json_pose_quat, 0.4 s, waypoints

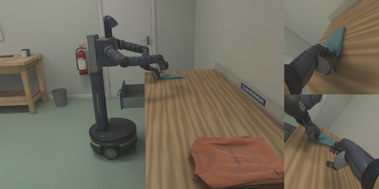R 560 -204 950, 9 33 -94, 27 90 34, 36, tips 15 21 124, 21 72 125, 4 72 125, -13 73 121, -28 74 109. L 509 9 828, 22 17 -96, -78 -56 -27, 31, tips 15 -23 125, 21 -70 125, 4 -70 126, -12 -71 122, -28 -73 109. Base. Camera 479 -2319 1490, -5 94 -34, 100 4 -4
{"right": {"position": [0.560, -0.204, 0.950], "rotation": [0.022, 0.141, 0.975, 0.170], "gripper": 0.036, "thumb": [0.015, 0.021, 0.124], "index": [0.021, 0.072, 0.125], "middle": [0.004, 0.072, 0.125], "ring": [-0.013, 0.073, 0.121], "little": [-0.028, 0.074, 0.109]}, "left": {"position": [0.509, 0.009, 0.828], "rotation": [0.124, -0.881, 0.453, -0.059], "gripper": 0.031, "thumb": [0.015, -0.023, 0.125], "index": [0.021, -0.070, 0.125], "middle": [0.004, -0.070, 0.126], "ring": [-0.012, -0.071, 0.122], "little": [-0.028, -0.073, 0.109]}, "base": [0.000, 0.000, 0.000]}

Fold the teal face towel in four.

{"right": {"position": [0.560, -0.203, 0.950], "little": [-0.028, 0.075, 0.109]}, "left": {"position": [0.504, 0.008, 0.837], "rotation": [0.123, -0.875, 0.464, -0.060], "gripper": 0.035, "thumb": [0.015, -0.021, 0.125], "index": [0.021, -0.072, 0.125], "middle": [0.004, -0.072, 0.126], "ring": [-0.012, -0.072, 0.122], "little": [-0.028, -0.075, 0.109]}}
